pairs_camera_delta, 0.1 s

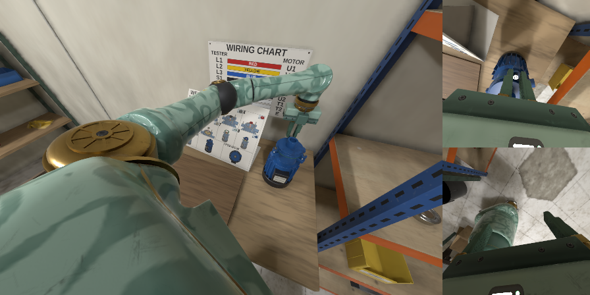R 329 570 300, 0 70 71, 47 63 -62, 110. L 281 -54 589, 0 70 72, 96 19 -18, 14. Base. Head 55 46. Camera 599, 0 -69 -72

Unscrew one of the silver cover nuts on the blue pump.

R: position x=+0 y=+0 z=+0 | L: position x=+2 y=+0 z=-1 rotation rx=+0.0 ry=+18.0 rz=+18.7 grip=+10 | base forward=+0 left=+0 turn_left=+0.0
